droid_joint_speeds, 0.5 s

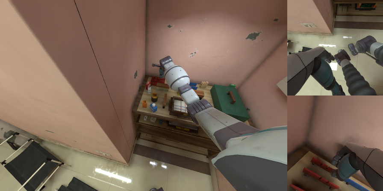R joints 57 27 -12 65 8 -70 36, 886 -498 829, 0 0 -100, 82 -57 0, 15, tips 21 40 153, 34 76 154, 9 76 154. L joints -23 15 -15 133 7 -101 24, 74 144 673, -78 -5 -63, -63 -3 78, 119, tips 21 14 152, 30 -130 154, 6 -130 154. Torso joints 508. Base. Camera 170 -28 1476, 62 -24 -75, -36 -93 0

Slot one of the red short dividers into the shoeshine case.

[-0.01, -0.01, 0.00, -0.05, -0.01, 0.06, 0.01, 1.00, 0.000, 0.016, 0.000, 0.000, -0.016, 0.000, 0.000, -0.018, 0.000, 0.00, 0.00, 0.00, 0.00, 0.00, 0.00, 0.00, 0.00, 0.000, 0.000, 0.000, 0.000, 0.000, 0.000, 0.000, 0.000, 0.000, 0.000, 0.000, 0.000, 0.000]
